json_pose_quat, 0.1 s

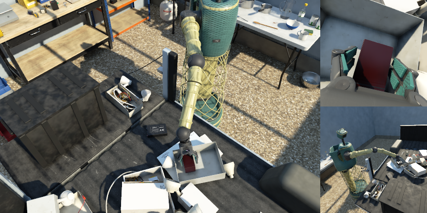R 1091 -298 117, 36 17 -92, 9 -98 -15, 92. Camera 1872 -491 1597, -65 1 -76, 3 100 -1
{"arm": {"position": [1.091, -0.298, 0.117], "rotation": [0.082, -0.979, -0.033, -0.184], "gripper": 0.092}}

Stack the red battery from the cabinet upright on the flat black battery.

{"arm": {"position": [1.090, -0.297, 0.105], "rotation": [0.082, -0.979, -0.032, -0.185]}}
